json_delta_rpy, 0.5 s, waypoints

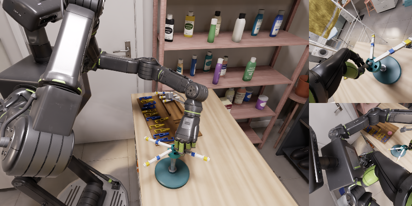R 172 -93 528, -82 1 -57, 42 68 -60, 49, tips 15 15 124, 21 79 125, 4 79 125, -12 80 122, -27 82 110. L 540 -83 179, 11 -2 -99, 33 94 2, 6, tips 15 -37 124, 24 -57 125, 6 -58 125, -10 -43 56, -22 -42 51. Base. Camera 488 -596 759, -9 80 -59, 99 13 2

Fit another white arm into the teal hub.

{"right": {"position": {"x": -0.3, "y": 0.5, "z": 0.1}, "rotation": {"roll": -0.1, "pitch": 0.0, "yaw": 0.0}, "grip": 0.52, "thumb": {"thumb_x": 0.0, "thumb_y": -0.3, "thumb_z": 0.0}, "index": {"index_x": 0.0, "index_y": 0.2, "index_z": -0.1}, "middle": {"middle_x": 0.0, "middle_y": 0.1, "middle_z": 0.1}, "ring": {"ring_x": 0.0, "ring_y": -0.1, "ring_z": 0.0}, "little": {"little_x": 0.2, "little_y": -0.1, "little_z": 0.1}}, "left": {"position": {"x": 0.8, "y": 1.3, "z": -8.6}, "rotation": {"roll": 0.0, "pitch": -0.1, "yaw": 0.0}, "grip": 0.00, "thumb": {"thumb_x": 2.2, "thumb_y": -18.0, "thumb_z": -7.0}, "index": {"index_x": -2.0, "index_y": 9.2, "index_z": -3.8}, "middle": {"middle_x": -0.4, "middle_y": 8.0, "middle_z": -4.1}, "ring": {"ring_x": -0.2, "ring_y": 0.6, "ring_z": 0.5}, "little": {"little_x": 0.4, "little_y": -0.1, "little_z": 0.2}}}
